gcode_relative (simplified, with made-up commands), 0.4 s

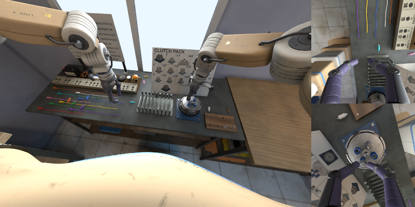R 480 -142 929, 0 1 -100, -87 48 1, 16, tips 0 -17 146, 0 16 146. L 373 249 991, 0 0 -100, 100 0 0, 23, tips 0 20 146, 0 -20 147. Base. Head 8 57. Camera 88 11 1427, 53 8 -84, 14 -99 0

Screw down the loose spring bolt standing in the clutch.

T1 G91 G1 X0.4 Y-0.5 Z0.7 A0.1 B-0.1 C48.0 S15.9
